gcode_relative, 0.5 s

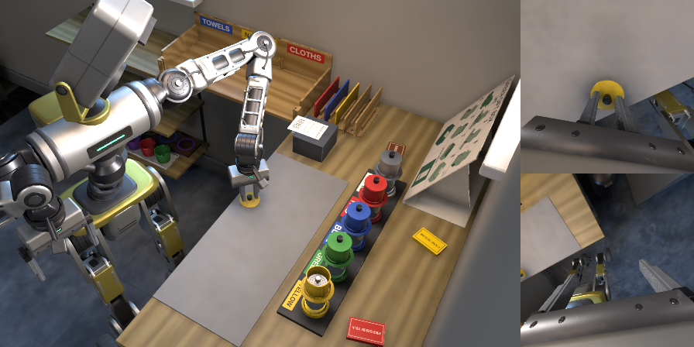R 287 -227 349, 0 0 -100, 0 -100 0, 110. L 222 324 35, 0 0 -100, -47 -88 0, 28. Base. Camera 994 -350 1209, -50 47 -73, 69 72 -2

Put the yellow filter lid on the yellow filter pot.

T2 G91 G1 X0.7 Y-0.2 Z-1.9 A0.0 B0.0 C0.0 S9.5
